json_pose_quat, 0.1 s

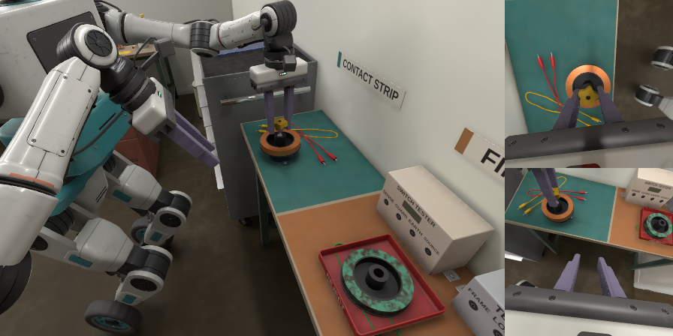R 431 -132 857, 48 20 -85, 38 -92 0, 39. L 569 71 797, 0 0 -100, -90 -43 0, 37. Base. Camera 583 -552 1176, -12 76 -64, 99 9 -7
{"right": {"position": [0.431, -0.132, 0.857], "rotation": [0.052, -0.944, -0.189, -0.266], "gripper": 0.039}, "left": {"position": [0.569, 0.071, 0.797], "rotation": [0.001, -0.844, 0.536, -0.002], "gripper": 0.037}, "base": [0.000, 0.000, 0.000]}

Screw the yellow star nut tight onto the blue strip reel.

{"left": {"position": [0.570, 0.071, 0.793], "rotation": [0.001, -0.844, 0.536, 0.003], "gripper": 0.000}}
